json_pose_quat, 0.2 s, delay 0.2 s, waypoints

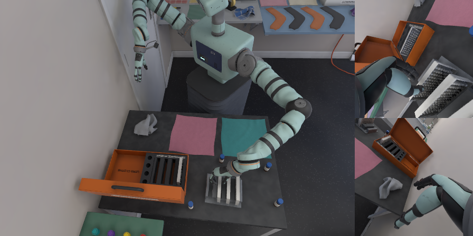R 430 -176 274, 0 0 -100, 86 50 0, 81, tips 13 -10 103, 18 89 104, 3 90 105. L 516 470 105, 17 20 -97, -63 77 5, 22, tips 12 -22 104, 18 -57 106, 3 -56 105. Base. Camera 805 623 1010, -34 -49 -80, -75 66 -8
{"right": {"position": [0.430, -0.176, 0.274], "rotation": [0.000, 0.499, 0.867, 0.000], "gripper": 0.081, "thumb": [0.013, -0.010, 0.103], "index": [0.018, 0.089, 0.104], "middle": [0.003, 0.090, 0.105]}, "left": {"position": [0.516, 0.470, 0.105], "rotation": [0.114, -0.330, 0.935, 0.066], "gripper": 0.022, "thumb": [0.012, -0.022, 0.104], "index": [0.018, -0.057, 0.106], "middle": [0.003, -0.056, 0.105]}, "base": [0.000, 0.000, 0.000]}

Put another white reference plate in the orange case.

{"left": {"position": [0.516, 0.471, 0.096], "rotation": [0.116, -0.331, 0.934, 0.062], "thumb": [0.013, -0.022, 0.104]}}
